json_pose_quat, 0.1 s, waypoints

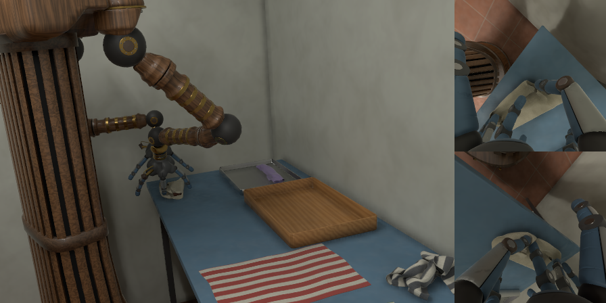R 401 197 39, 16 30 -94, 44 83 34, 0, tips 0 -11 182, 116 0 177, 1 6 182, -116 0 177. L 472 327 52, 0 0 -100, 46 89 0, 33, tips 0 27 179, 146 0 157, 0 -26 178, -145 0 158. Base. Camera -579 -1548 725, 59 76 -26, 77 -63 -8
{"right": {"position": [0.401, 0.197, 0.039], "rotation": [0.042, 0.235, 0.956, 0.169], "gripper": 0.000, "thumb": [0.000, -0.011, 0.182], "index": [0.116, 0.000, 0.177], "middle": [0.001, 0.006, 0.182], "ring": [-0.116, 0.000, 0.177]}, "left": {"position": [0.472, 0.327, 0.052], "rotation": [0.000, 0.239, 0.971, 0.000], "gripper": 0.033, "thumb": [0.000, 0.027, 0.179], "index": [0.146, 0.000, 0.157], "middle": [0.000, -0.026, 0.178], "ring": [-0.145, 0.000, 0.158]}, "base": [0.000, 0.000, 0.000]}

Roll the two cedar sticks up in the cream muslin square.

{"right": {"rotation": [0.041, 0.236, 0.957, 0.164], "gripper": 0.001, "thumb": [0.000, 0.017, 0.164], "index": [0.116, 0.000, 0.176], "middle": [0.000, -0.031, 0.157]}, "left": {"position": [0.470, 0.323, 0.030], "rotation": [0.000, 0.243, 0.970, -0.001], "index": [0.146, 0.000, 0.158], "middle": [0.000, -0.027, 0.179], "ring": [-0.146, 0.000, 0.158]}, "base": [0.000, 0.000, 0.001]}
